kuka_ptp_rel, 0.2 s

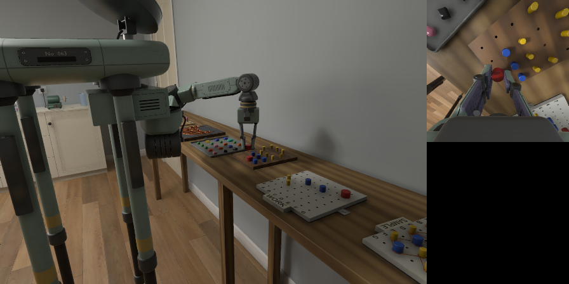R joints -71 104 70 124 66 98 71, 587 38 79, -1 0 -100, 78 -62 -1, 23. Torso joints 582. Base. Camera 6 -788 383, 44 86 -28, 88 -46 -4

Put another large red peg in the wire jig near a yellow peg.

PTP_REL {A1 5.44, A2 2.02, A3 0.27, A4 -1.51, A5 -1.29, A6 -0.86, A7 -4.16}
GRIP(0.0)
